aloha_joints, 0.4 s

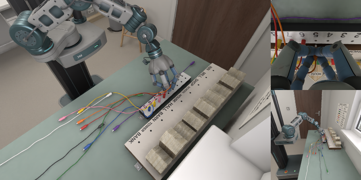R joints 62 -109 54 78 29 22 -11, 627 150 813, 56 -6 -82, 64 67 39, 7, tips 0 -10 152, 8 0 152, 0 16 155, -16 0 156. Torso joints 553. Camera 841 -270 1404, -43 41 -80, 74 68 -5
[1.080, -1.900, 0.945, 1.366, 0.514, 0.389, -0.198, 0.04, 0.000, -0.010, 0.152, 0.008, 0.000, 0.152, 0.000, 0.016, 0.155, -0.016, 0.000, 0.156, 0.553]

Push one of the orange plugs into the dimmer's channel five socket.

[1.076, -1.903, 0.979, 1.373, 0.519, 0.343, -0.187, 0.00, 0.000, 0.001, 0.146, -0.012, 0.000, 0.138, 0.000, -0.011, 0.137, 0.013, 0.000, 0.136, 0.553]
